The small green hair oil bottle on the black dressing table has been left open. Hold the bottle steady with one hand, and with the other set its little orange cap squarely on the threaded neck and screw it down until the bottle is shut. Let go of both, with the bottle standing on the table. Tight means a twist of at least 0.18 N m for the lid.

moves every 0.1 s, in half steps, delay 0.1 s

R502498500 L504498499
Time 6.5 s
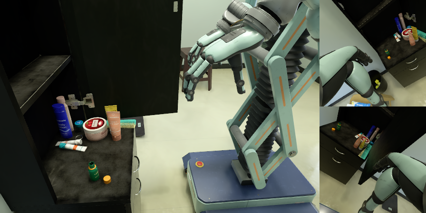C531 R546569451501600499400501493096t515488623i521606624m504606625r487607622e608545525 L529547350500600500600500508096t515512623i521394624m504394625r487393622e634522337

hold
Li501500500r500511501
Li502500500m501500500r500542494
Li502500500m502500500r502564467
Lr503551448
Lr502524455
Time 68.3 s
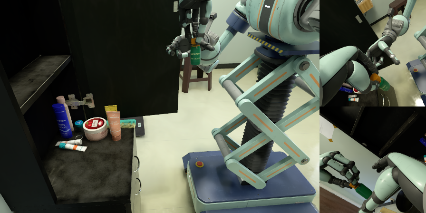C531 R523540402507500400400500493096t515488623i524605625m506605626r490540568e564589515 L523529390502600498532498405013t515468624i524439626m506440625r490457556e590497316

R504498489t500503501i500498500m500497499 L504500499502500502500
R506498475t500507502i500496500m500493500 L504500499505500503500
R508500464t500510501i500494499m500490500 L505498495509500505500
R507500462t500511500i500496498m500489500 L507498493511500506500
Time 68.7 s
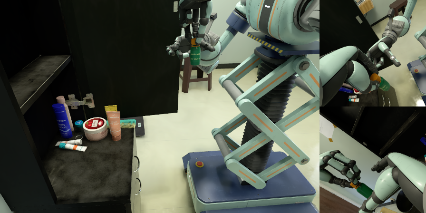C531 R523540399507500400400500493094t515491624i523597627m506603625r490540566e564589512 L523529390501600500532499405013t515468624i524439626m506440625r490457556e591498315

R509498468t500510500m500489500e491494473 L507498495511500506500
R508498474t500510500i501496499m500489500e489492482 L506498497511500504500t502484495i497511496
R505498483t500510500i501493500m500489500 L504498497509500505500
Rt500511500i500490500m500489500 L504498497507500503500
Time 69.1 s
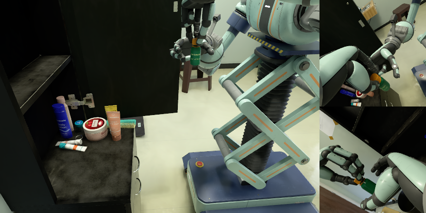C531 R524540392507500400400500493071t515504625i523592625m506589625r490540566e564589506 L524529389497600508531508405013t515468624i524439626m506440625r490457556e595501313

Rt500510500i500489500m501489500 L504498497505500503500
Rt500509500i500489500m501495500
Rt500502500i500495500m500496500
Rt500502500i500495500
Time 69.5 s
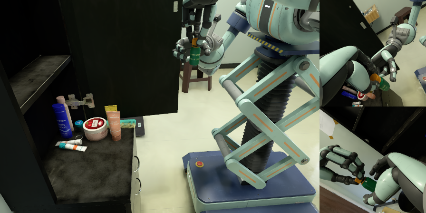C531 R524540391507500400400500493046t515516625i524578625m507576625r490540566e564589505 L524529389495599511531512406013t515468624i523439626m506440625r490457556e597502313

Rt500503500i500496500m500496500
Rt500504500i500496500
hold
Rt501512498i499494499m500493498r500500498
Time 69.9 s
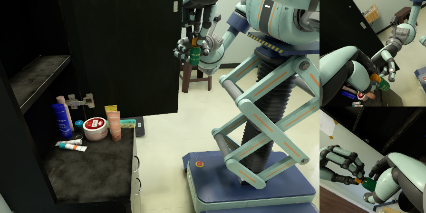C531 R524540391507500400400500493038t515520625i524573625m506573625r490540566e564589505 L524529389495599511531512406013t515468624i523439626m506440625r490457556e597502313

Rt500503500i500499500m500499500r499500500
Rt499499500i500501500m500501500
Rr500500501
hold
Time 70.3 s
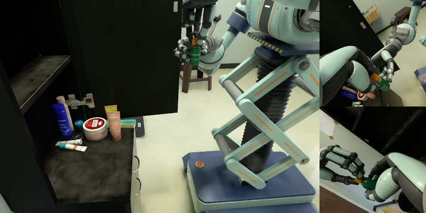C531 R524540391507500400400500493031t516525624i524571625m507570625r490540566e564589505 L524529389495599511531512406013t515468624i523439626m506440625r490457556e597502313

Rt500499500
R502502500
R502504500t500501500
Rt500505500i500497500m500496500
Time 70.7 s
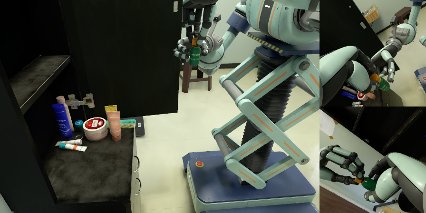C531 R524540391507500400400500493035t515522624i524572625m507572625r490540566e564589505 L524529389495599511531512406013t515468624i523440626m506440625r490457556e597502313

Ri500493500m500495500
Rt500505500i500496500
Rt500504500i500496500m500495500 Lt501484495
Rt500504500i500495500m500495500
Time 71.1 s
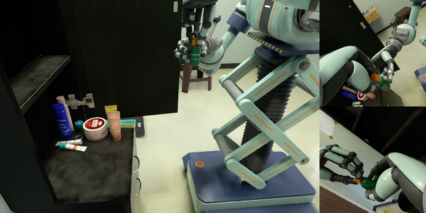C531 R524541391507500400400500493026t515527624i524567625m507567625r490540566e565589505 L524529389495599511531512406013t515468624i523440626m506440625r490457556e597502313

Rt500499500m499500500
Rt501509498i499497499m500497499r500500499
Rt502523492i498492497m499491496r500500497
Rt504534486i498486495m499485493
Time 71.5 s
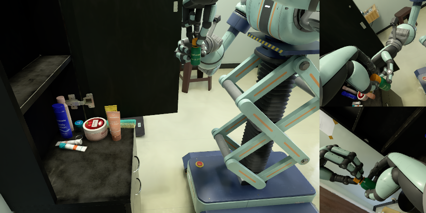C531 R524541391507500400400500493024t515527625i524565626m506566625r490540566e565589505 L524529389495599511531512406013t515468624i523440626m506440625r490457556e597502313

Ri498484494m499484492r500500497
R502500500t504533486i498482494m500482492r500500497
hold
Rm499483493r500500497
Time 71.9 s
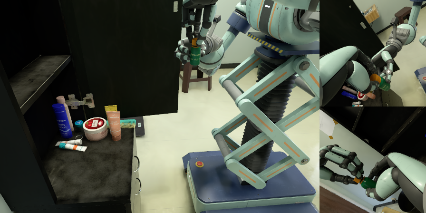C531 R524541391507500400400500493020t515530624i523565625m506565625r490540562e565589505 L524529389495599511531512406013t515468624i523440626m506440625r490457556e597502313

Rt503531487i498485495m498485494r500500497
Rt503528489i498487496m498487495
Rt501514496i499494498m500493497r500501500
Rt501500500i501500500m501500500r500500502
